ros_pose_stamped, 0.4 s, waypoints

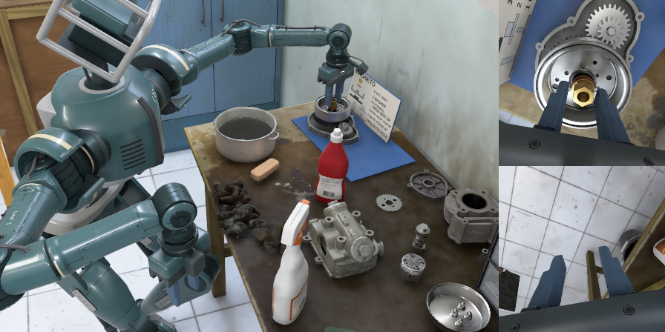R 388 -315 178, 1 0 -100, 25 97 0, 40. L 425 581 100, 1 -1 -100, -46 -89 0, 31. Base. Camera 762 -902 1001, -30 73 -61, 92 38 0
right_pose: {position: {x: 0.3883, y: -0.3152, z: 0.1776}, orientation: {x: 0.128, y: 0.992, z: 0.000, w: 0.006}}
right_gripper: {position: 0.0397}
left_pose: {position: {x: 0.4253, y: 0.5813, z: 0.0999}, orientation: {x: 0.972, y: -0.236, z: 0.003, w: 0.002}}
left_gripper: {position: 0.0308}
base: {forward: 0.0000, left: 0.0000, turn_left: 0.000}

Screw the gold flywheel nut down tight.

right_pose: {position: {x: 0.3883, y: -0.3152, z: 0.1778}, orientation: {x: 0.128, y: 0.992, z: 0.000, w: 0.006}}
left_pose: {position: {x: 0.4250, y: 0.5805, z: 0.0995}, orientation: {x: 0.983, y: -0.183, z: 0.002, w: 0.003}}
left_gripper: {position: 0.0000}
base: {forward: -0.0001, left: 0.0001, turn_left: 0.000}
